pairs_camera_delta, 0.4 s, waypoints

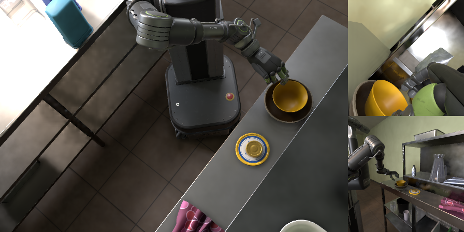R 345 -131 1300, 41 55 72, 60 44 -67, 37, tips 16 24 113, 25 77 114, 7 77 114, -12 47 64, -26 44 58. Camera 1345, -12 -32 -94

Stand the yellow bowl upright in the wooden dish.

position x=+6 y=-26 z=-58 rotation rx=+0.1 ry=-0.1 rz=+0.0 grip=+2 thumb thumb_x=+0 thumb_y=-1 thumb_z=+0 index index_x=+0 index_y=+0 index_z=+0 middle middle_x=+0 middle_y=+1 middle_z=+0 ring ring_x=+0 ring_y=+0 ring_z=+0 little little_x=+0 little_y=+0 little_z=-1
